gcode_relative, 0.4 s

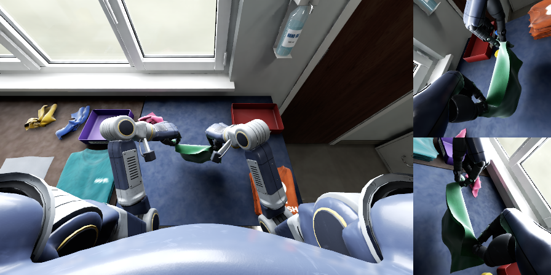R 370 -29 239, 0 0 -100, 73 68 0, 0, tips 18 38 124, 16 55 126, 6 45 62, -10 43 56, -22 42 51. L 375 138 237, 1 1 -100, -60 80 0, 0, tips 14 -50 123, 15 -64 125, 7 -45 63, -10 -43 56, -22 -42 51. Base. Head 0 60. Camera 99 0 777, 50 0 -87, 0 -100 0

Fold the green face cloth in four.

T1 G91 G1 X5.5 Y0.1 Z19.6 A-0.2 B-0.4 C2.6 S0.0
T2 G91 G1 X-4.3 Y0.4 Z23.0 A-0.4 B0.1 C3.6 S0.0
